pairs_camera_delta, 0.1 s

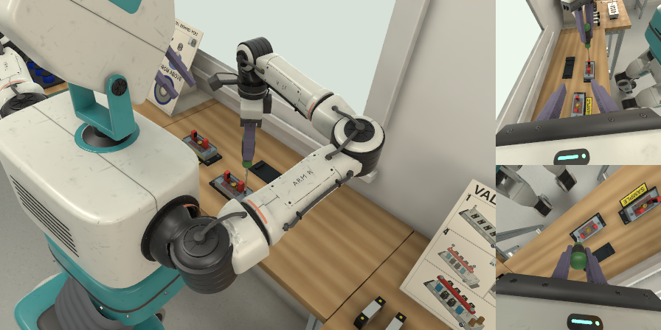R 1 -36 1033, -5 75 66, 2 -66 75, 29. L -179 -211 1136, 62 77 14, -58 57 -58, 60. Base. Camera 844, 6 -75 -66

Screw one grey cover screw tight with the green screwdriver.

R: position x=+0 y=+1 z=+1 rotation rx=-1.5 ry=+20.5 rz=+18.3 grip=-29 | L: position x=+0 y=+0 z=+0 rotation rx=+0.1 ry=+0.0 rz=+0.0 | base forward=+0 left=+0 turn_left=+0.0
